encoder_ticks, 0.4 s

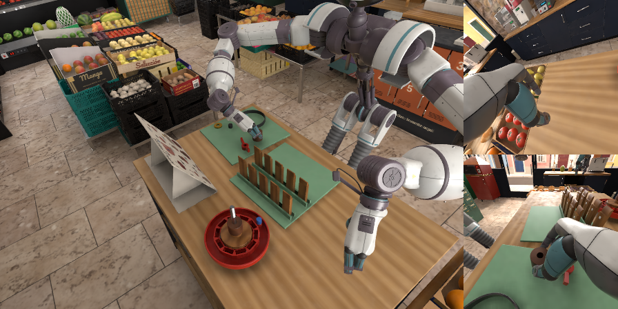R joints 102 61 -100 110 128 -62 -41, 495 -175 927, -51 7 -86, 13 99 0, 27, tips 21 24 153, 22 89 155, 8 54 86. L joints 69 70 -39 105 47 -83 60, 720 534 1045, 0 0 -100, -83 -56 0, 35, tips 22 -20 153, 22 -96 155, 9 -55 92. Torso joints 484. Base. Camera 1136 698 1806, -36 -64 -68, -82 56 -10
3209,2740,910,3294,3501,1347,1586,27,21,24,153,22,89,155,8,54,86,2831,2848,1600,3241,2581,1105,2729,35,22,-20,153,22,-96,155,9,-55,92,484,0,0,2048

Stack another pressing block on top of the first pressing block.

3284,2701,937,3270,3535,1351,1706,12,22,39,151,24,74,152,8,54,81,2831,2848,1599,3241,2581,1105,2729,35,22,-20,153,22,-95,155,9,-55,92,484,0,0,2048
